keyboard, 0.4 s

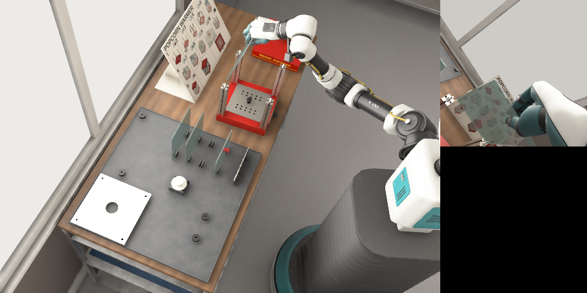R 203 1191 1151, -26 89 38, -95 -31 10, 0, tips 16 41 124, 20 55 126, 4 52 124, -12 48 121, -27 49 109. Base. Camera 1583, 7 86 51, 100 -8 0

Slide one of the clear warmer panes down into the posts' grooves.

> a3 f7 w3 q3
